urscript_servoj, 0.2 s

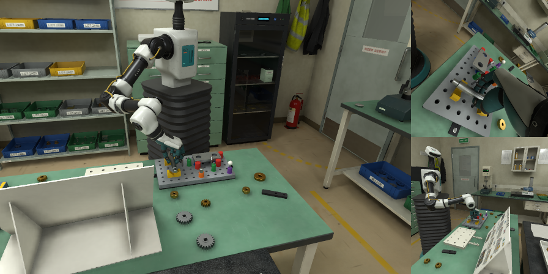R joints 10 53 96 84 -80 -54, 428 -401 68, 0 0 -100, 49 87 0, 14, tips 15 31 124, 24 60 125, 6 61 125, -10 43 56, -22 41 51. Torso joints 352. Base. Camera 1146 -947 624, -62 64 -45, 71 71 3
servoj([0.1774, 0.9251, 1.6826, 1.4649, -1.4043, -0.9502])
rq_move(217)
set_thumb([0.015, 0.031, 0.124])
set_index([0.024, 0.060, 0.125])
set_middle([0.006, 0.061, 0.125])
set_ring([-0.010, 0.043, 0.056])
set_little([-0.022, 0.041, 0.051])
set_torso([0.352])
set_base([0.000, 0.000, 0.0000])

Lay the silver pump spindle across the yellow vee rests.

servoj([0.1811, 0.9240, 1.6781, 1.4639, -1.4069, -0.9523])
rq_move(255)
set_thumb([0.018, 0.058, 0.114])
set_index([0.022, 0.046, 0.120])
set_middle([0.005, 0.048, 0.119])
set_ring([-0.010, 0.044, 0.055])
set_little([-0.021, 0.040, 0.052])
set_base([0.000, 0.000, -0.0003])
